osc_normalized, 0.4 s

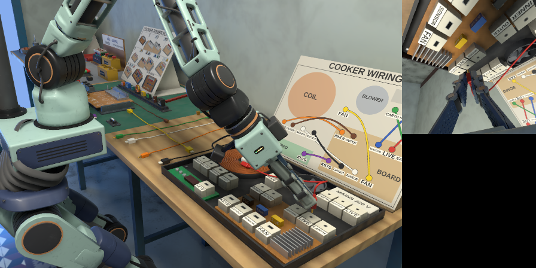R 315 -566 885, 51 -40 -76, 61 79 0, 11. Base. Camera -195 -942 1257, 53 76 -38, 82 -58 0

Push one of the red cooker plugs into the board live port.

[0.000, 0.000, 0.000, 0.000, 0.000, 0.000, 1.00, 0.000, 0.000, 0.000]
